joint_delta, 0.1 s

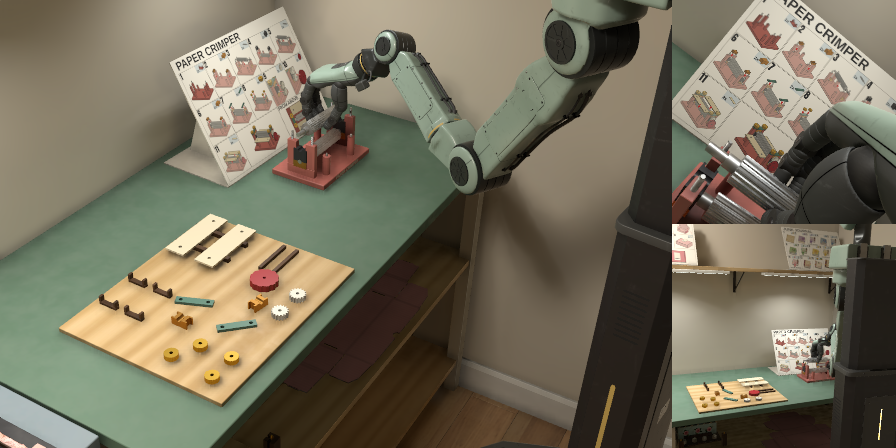R joints 23 27 89 24 -74 -28, 740 -167 124, 19 4 -98, 97 14 19, 23, tips 20 35 148, 26 78 149, 5 77 150, -16 76 145. Torso joints 637. Base. Camera -439 1326 1099, 50 -67 -55, -79 -62 3

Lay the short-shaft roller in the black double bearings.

R502492484502524487485t499523492i500487496m501492497r500497499 B500500500
